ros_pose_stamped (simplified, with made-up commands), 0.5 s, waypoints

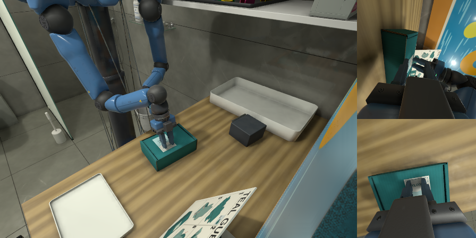R 541 -37 89, 26 -1 -97, -6 -100 0, 26. L 421 37 109, 98 -8 -20, 20 -2 98, 42. Base. Camera 1010 -358 668, -61 50 -62, 63 77 0
right_pose: {position: {x: 0.5414, y: -0.0370, z: 0.0892}, orientation: {x: 0.991, y: -0.029, z: 0.130, w: 0.003}}
right_gripper: {position: 0.0260}
left_pose: {position: {x: 0.4205, y: 0.0375, z: 0.1093}, orientation: {x: 0.571, y: 0.522, z: 0.430, w: 0.465}}
left_gripper: {position: 0.0416}
base: {forward: 0.0000, left: 0.0000, turn_left: 0.000}

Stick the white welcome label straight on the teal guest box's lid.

right_pose: {position: {x: 0.5256, y: -0.0375, z: 0.0811}, orientation: {x: 0.991, y: -0.030, z: 0.130, w: 0.003}}
left_pose: {position: {x: 0.4151, y: 0.1383, z: 0.1456}, orientation: {x: 0.558, y: 0.618, z: 0.413, w: 0.371}}
left_gripper: {position: 0.0506}
base: {forward: 0.0000, left: -0.0001, turn_left: 0.000}
